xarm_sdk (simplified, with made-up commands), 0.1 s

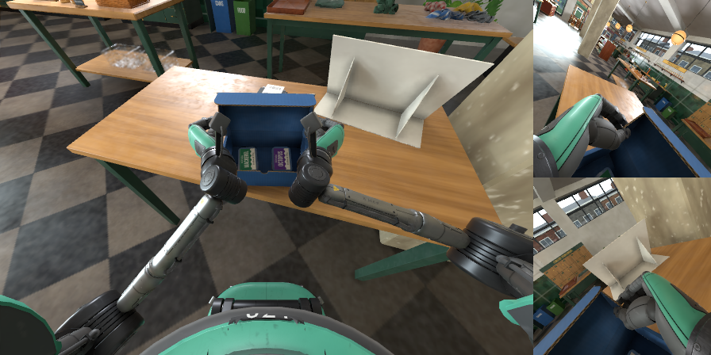R 521 -118 974, 93 26 -27, 29 -95 8, 0, tips 16 38 123, 19 52 125, 2 50 125, -12 47 120, -28 49 109. L 524 120 974, 93 -26 -26, -29 -96 -6, 0, tips 16 -40 124, 20 -53 125, 4 -52 125, -12 -47 120, -28 -50 109. Base. Head 0 46. Camera 140 0 1263, 58 0 -81, 0 -100 0
right.set_servo_cartesian([521.1, -118.0, 973.9, 164.5, -73.5, 31.8])
right.set_gripper_position(0)
right.move_thumb(16.3, 38.4, 123.3)
right.move_index(19.0, 52.2, 125.4)
right.move_middle(2.5, 49.9, 125.1)
right.move_ring(-12.3, 47.3, 120.4)
right.move_little(-27.8, 48.7, 109.5)
left.set_servo_cartesian([523.6, 119.6, 973.5, -166.1, -74.3, -30.1])
left.set_gripper_position(0)
left.move_thumb(16.5, -40.0, 123.9)
left.move_index(19.9, -53.3, 124.8)
left.move_middle(4.2, -51.7, 124.7)
left.move_ring(-12.0, -47.4, 120.0)
left.move_little(-27.8, -50.0, 109.2)
base.move(0.0, 0.0, 0.0)
head.move(-0.1, 45.9)

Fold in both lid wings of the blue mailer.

right.set_servo_cartesian([510.5, -114.9, 951.7, 155.3, -76.7, 41.3])
right.move_thumb(18.5, 65.6, 110.5)
right.move_index(19.0, 34.3, 117.9)
right.move_middle(5.2, 38.3, 118.6)
right.move_ring(-12.2, 47.3, 120.4)
left.set_servo_cartesian([512.9, 117.5, 953.4, -153.4, -77.6, -42.9])
left.move_thumb(17.4, -66.9, 110.9)
left.move_index(19.6, -38.8, 118.4)
left.move_middle(4.7, -43.1, 120.2)
left.move_ring(-11.9, -46.8, 119.8)
left.move_little(-27.9, -50.0, 109.2)
base.move(0.1, 0.0, 0.0)
